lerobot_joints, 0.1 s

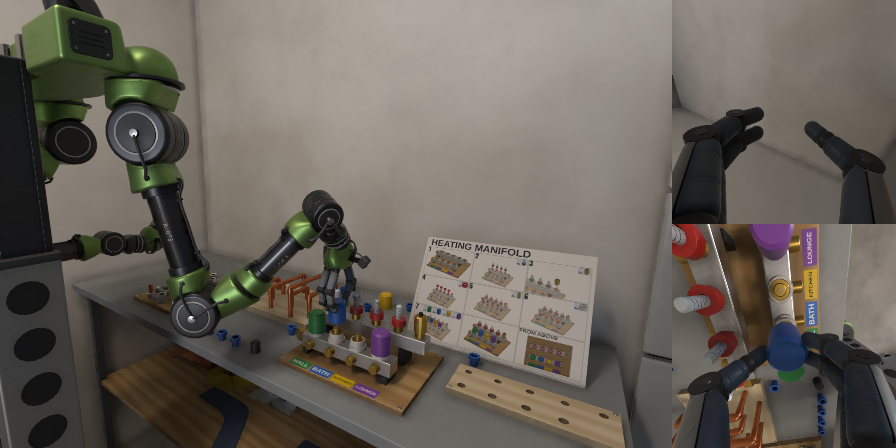R joints 52 6 129 29 -107 146, 352 -497 157, -5 1 -100, -100 4 5, 33, tips 0 -24 144, 12 26 146, -12 27 146. L joints 0 -50 142 1 -15 -1, 393 220 285, 88 0 47, 47 0 -88, 44, tips 0 31 145, 12 -30 147, -12 -30 147. Torso joints 645. Base. Camera -307 -941 481, 81 56 -17, 57 -82 0
{"right_j1.pos": 52.3, "right_j2.pos": 6.1, "right_j3.pos": 128.8, "right_j4.pos": 29.0, "right_j5.pos": -106.7, "right_j6.pos": 145.9, "right_grip.pos": 26, "right_thumb_x.pos": 0.0, "right_thumb_y.pos": -23.8, "right_thumb_z.pos": 143.8, "right_index_x.pos": 11.5, "right_index_y.pos": 26.4, "right_index_z.pos": 146.1, "right_middle_x.pos": -11.5, "right_middle_y.pos": 26.5, "right_middle_z.pos": 146.4, "left_j1.pos": 0.3, "left_j2.pos": -49.5, "left_j3.pos": 142.1, "left_j4.pos": 1.4, "left_j5.pos": -14.8, "left_j6.pos": -1.4, "left_grip.pos": 35, "left_thumb_x.pos": 0.0, "left_thumb_y.pos": 31.5, "left_thumb_z.pos": 145.4, "left_index_x.pos": 11.5, "left_index_y.pos": -30.0, "left_index_z.pos": 146.7, "left_middle_x.pos": -11.5, "left_middle_y.pos": -30.0, "left_middle_z.pos": 146.7, "t1.pos": 645.3, "forward.pos": 0.0, "left.pos": 0.0, "turn_left.pos": 0.0}

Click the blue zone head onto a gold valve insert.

{"right_j1.pos": 52.5, "right_j2.pos": 5.1, "right_j3.pos": 129.0, "right_j4.pos": 28.3, "right_j5.pos": -105.8, "right_j6.pos": 145.6, "right_grip.pos": 14, "right_thumb_x.pos": 0.0, "right_thumb_y.pos": 5.2, "right_thumb_z.pos": 130.8, "right_index_x.pos": 11.5, "right_index_y.pos": 0.4, "right_index_z.pos": 137.1, "right_middle_x.pos": -11.5, "right_middle_y.pos": -0.4, "right_middle_z.pos": 135.4, "left_j1.pos": 0.3, "left_j2.pos": -49.5, "left_j3.pos": 142.1, "left_j4.pos": 1.3, "left_j5.pos": -14.8, "left_j6.pos": -1.3, "left_grip.pos": 35, "left_thumb_x.pos": 0.0, "left_thumb_y.pos": 31.7, "left_thumb_z.pos": 145.4, "left_index_x.pos": 11.5, "left_index_y.pos": -30.3, "left_index_z.pos": 146.8, "left_middle_x.pos": -11.5, "left_middle_y.pos": -30.3, "left_middle_z.pos": 146.8, "t1.pos": 645.3, "forward.pos": 0.0, "left.pos": 0.0, "turn_left.pos": 0.0}
